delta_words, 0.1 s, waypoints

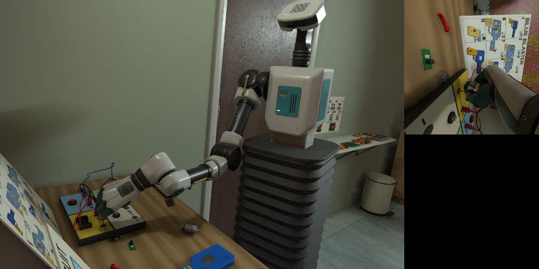R -263 440 751, -59 75 29, -50 -6 -87, 2, tips 15 32 125, 16 55 126, 7 45 64, -10 43 57, -22 42 52. Base. Camera 501, 2 22 97, 100 -7 0

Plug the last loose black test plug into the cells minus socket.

R down 2 away 1 tipaway 0 close 2t501508498i502491497m500500501r501500501l500500500 B500500500
